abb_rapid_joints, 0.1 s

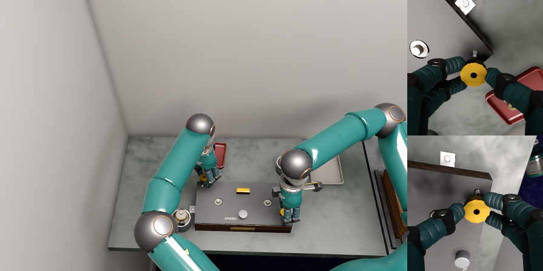R joints 136 49 -70 116 112 -94 -63, 381 -14 899, 0 0 -100, -95 30 0, 18, tips 0 -19 145, 12 16 146, -12 17 147. L joints 146 57 -102 80 -63 86 64, 590 134 897, 0 0 -100, 97 26 0, 17, tips 0 18 145, 12 -18 146, -12 -15 146. Torso joints 292. Base. Camera -27 391 1963, 56 -24 -79, -45 -89 -4
T_ROB_R: MoveAbsJ [135.8,49.1,-69.6,116.2,111.6,-94.4,-63.1], vmax, fine, tool0;
T_ROB_R: g_MoveTo 18.3;
T_ROB_R: Set_thumb [0.0,-18.5,145.1];
T_ROB_R: Set_index [11.5,16.5,146.3];
T_ROB_R: Set_middle [-11.5,17.2,146.7];
T_ROB_L: MoveAbsJ [146.2,57.0,-101.6,80.3,-63.1,85.9,64.5], vmax, fine, tool0;
T_ROB_L: g_MoveTo 17.2;
T_ROB_L: Set_thumb [0.0,17.8,145.2];
T_ROB_L: Set_index [11.5,-18.1,146.4];
T_ROB_L: Set_middle [-11.5,-14.9,145.7];
Set_torso [291.8];
Set_base [0.0,0.0,0.0];

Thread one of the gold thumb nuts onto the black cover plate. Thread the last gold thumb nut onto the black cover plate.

T_ROB_R: MoveAbsJ [135.8,48.7,-69.5,116.1,111.4,-94.3,-63.2], vmax, fine, tool0;
T_ROB_R: g_MoveTo 3.8;
T_ROB_R: Set_thumb [0.0,-3.6,139.2];
T_ROB_R: Set_index [11.5,6.7,142.2];
T_ROB_R: Set_middle [-11.5,4.4,141.8];
T_ROB_L: MoveAbsJ [146.2,57.0,-101.5,80.2,-63.0,86.0,64.4], vmax, fine, tool0;
T_ROB_L: g_MoveTo 2.8;
T_ROB_L: Set_thumb [0.0,3.4,139.6];
T_ROB_L: Set_index [11.5,-5.2,141.6];
T_ROB_L: Set_middle [-11.5,-6.9,142.7];
Set_base [0.0,0.1,0.0];
